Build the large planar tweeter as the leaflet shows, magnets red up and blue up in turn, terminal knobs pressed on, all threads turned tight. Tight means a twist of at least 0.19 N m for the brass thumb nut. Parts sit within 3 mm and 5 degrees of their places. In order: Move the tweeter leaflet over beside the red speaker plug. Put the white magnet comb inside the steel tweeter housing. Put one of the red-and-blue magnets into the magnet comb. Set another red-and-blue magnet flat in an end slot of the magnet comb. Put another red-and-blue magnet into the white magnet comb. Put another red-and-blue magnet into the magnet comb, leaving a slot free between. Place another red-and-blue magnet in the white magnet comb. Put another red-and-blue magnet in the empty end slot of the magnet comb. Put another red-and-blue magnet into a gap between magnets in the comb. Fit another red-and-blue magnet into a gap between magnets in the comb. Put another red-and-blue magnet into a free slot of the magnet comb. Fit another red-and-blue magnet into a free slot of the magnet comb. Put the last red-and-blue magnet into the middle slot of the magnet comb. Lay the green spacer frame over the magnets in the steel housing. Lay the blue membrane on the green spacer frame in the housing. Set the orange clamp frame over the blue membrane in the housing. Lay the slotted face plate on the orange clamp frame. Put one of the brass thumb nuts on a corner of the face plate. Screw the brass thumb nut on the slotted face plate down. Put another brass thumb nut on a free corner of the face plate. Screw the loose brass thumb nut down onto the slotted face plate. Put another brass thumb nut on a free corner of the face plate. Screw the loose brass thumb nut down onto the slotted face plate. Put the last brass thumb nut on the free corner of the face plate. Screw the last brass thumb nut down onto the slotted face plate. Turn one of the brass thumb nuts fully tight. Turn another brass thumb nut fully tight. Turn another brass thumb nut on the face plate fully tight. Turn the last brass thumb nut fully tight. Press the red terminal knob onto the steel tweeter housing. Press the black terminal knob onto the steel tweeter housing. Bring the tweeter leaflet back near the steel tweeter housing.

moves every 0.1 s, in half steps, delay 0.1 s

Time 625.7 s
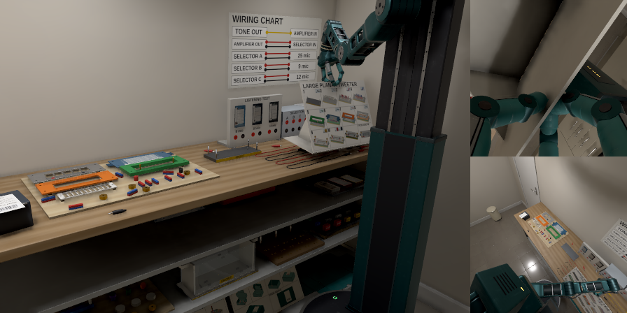C517 R614547688525589463551455427000t500490649i505503647m495503646e615511635

R500510497
R501508499
R500510500
R500510500
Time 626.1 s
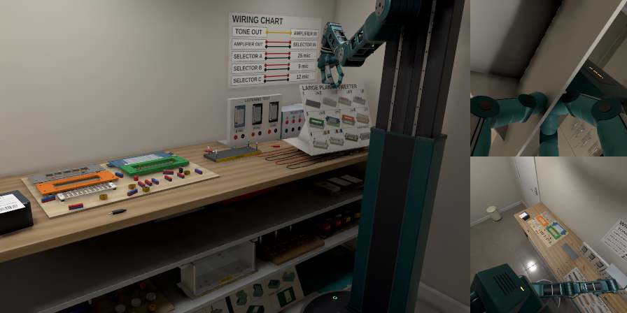C517 R614549688525589463550455426000t500490649i505503647m495503646e615512635

R499510499
R499508499
R499508499
R500508500
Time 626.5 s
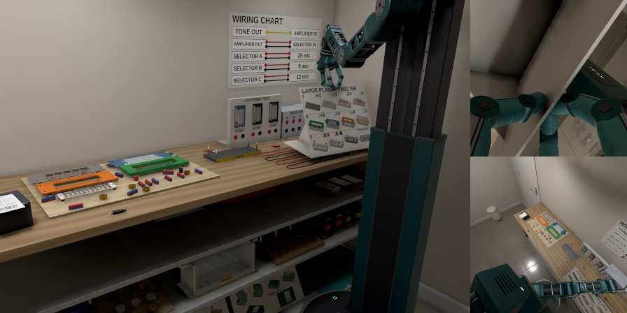C517 R614552688525589463550455426000t500490649i505503647m495503646e615514634

R501510499
R501510499
R500510500
R500510500
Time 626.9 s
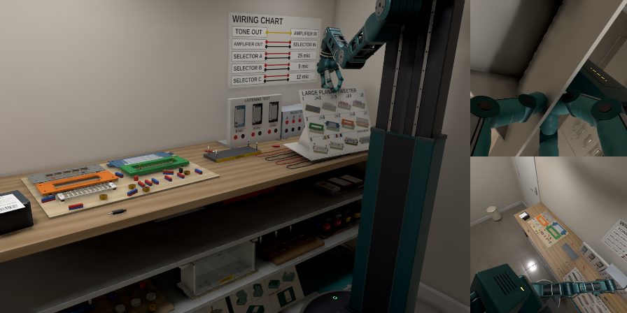C517 R614554688525589463550455426000t500490649i505503647m495503646e615514634

R499510499
R500510497
R501510499
R501512499
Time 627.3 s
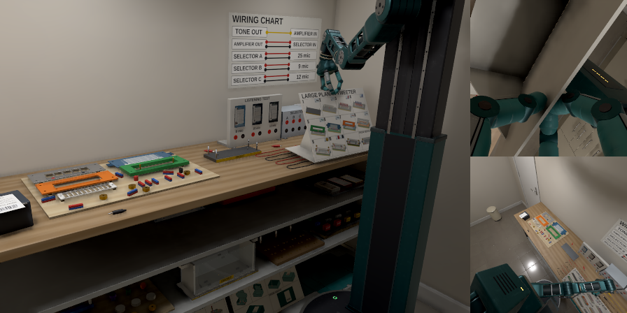C517 R614556688525589463550455426000t500489649i505503647m495503646e615515633

R501514499
R500498500
Rm525485478
hold
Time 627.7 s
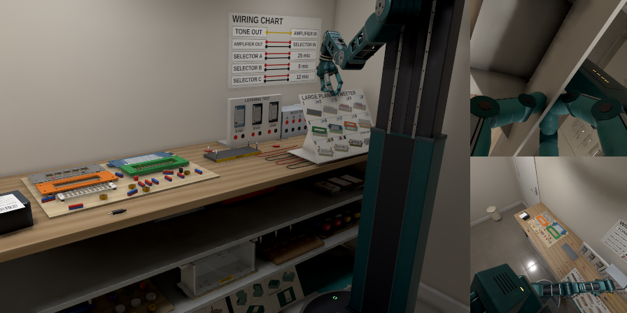C517 R614557688525589462550455426000t500489649i505503647m495503646e615515633

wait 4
Rt500520487i479488482m520488483
R499498499t500515492i485491489m514492490
Rt500509496i491495495m508496496
Rt500506498i496498498m503498499
